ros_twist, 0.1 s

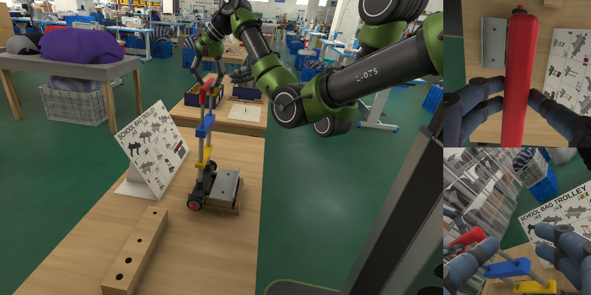R 494 -396 453, 87 45 -18, 27 -76 -59, 36, tips 0 -27 145, 12 26 147, -12 26 146. L 558 -201 459, 0 1 -100, 100 1 0, 17, tips 0 16 144, 12 -18 147, -12 -18 146. Base. Camera 371 600 685, 13 -86 -49, -98 -19 7

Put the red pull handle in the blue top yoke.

right_twist: {linear: {x: 0.000, y: 0.000, z: 0.000}, angular: {x: 0.00, y: 0.00, z: 0.00}}
right_gripper: {position: 0.036}
right_thumb: {thumb_x: 0.000, thumb_y: 0.000, thumb_z: 0.000}
right_index: {index_x: 0.000, index_y: 0.000, index_z: 0.000}
right_middle: {middle_x: 0.000, middle_y: 0.000, middle_z: 0.000}
left_twist: {linear: {x: 0.007, y: -0.006, z: -0.063}, angular: {x: 0.00, y: 0.00, z: 0.00}}
left_gripper: {position: 0.003}
left_thumb: {thumb_x: 0.000, thumb_y: 0.000, thumb_z: 0.000}
left_index: {index_x: 0.000, index_y: 0.000, index_z: 0.000}
left_middle: {middle_x: 0.000, middle_y: 0.000, middle_z: 0.000}
cmd_vel: {linear: {x: 0.000, y: 0.000}, angular: {z: 0.00}}
